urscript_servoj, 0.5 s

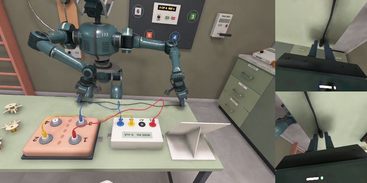R joints 98 7 -116 90 -85 87 -10, 425 -59 24, 0 -38 -93, 100 1 0, 23. L joints 94 77 -112 84 -109 77 -78, 421 594 23, -1 37 -93, -100 -1 1, 23. Torso joints 311. Base. Camera 1152 221 564, -84 8 -53, 4 100 9
servoj([1.7113, 0.1142, -2.0278, 1.5772, -1.4835, 1.5155, -0.1663]) # right
rq_move(201) # right
servoj([1.6470, 1.3466, -1.9545, 1.4661, -1.9098, 1.3411, -1.3539]) # left
rq_move(201) # left
set_torso([0.311])
set_base([0.000, 0.000, 0.0000])

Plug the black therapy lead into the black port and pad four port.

servoj([1.6760, 0.1059, -2.0338, 1.5563, -1.5102, 1.5050, -0.1655]) # right
servoj([1.6121, 1.3306, -1.9681, 1.4426, -1.9061, 1.2967, -1.3432]) # left
set_torso([0.313])
set_base([0.000, 0.000, 0.0004])
